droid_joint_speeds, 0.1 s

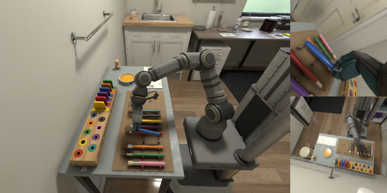R joints 66 39 88 100 -2 54 -80, 470 115 85, 22 7 -97, 0 100 7, 11, tips 13 28 105, 20 51 105, 6 51 105. Torso joints 328. Base. Camera 424 461 577, 1 -75 -66, -100 -2 1

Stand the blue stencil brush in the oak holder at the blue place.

[0.39, -0.11, 0.37, 0.07, -0.14, -0.39, -0.24, 1.00, 0.000, 0.000, 0.000, 0.000, 0.000, 0.000, 0.000, 0.000, 0.000, 0.000, 0.000, 0.000, 0.00]
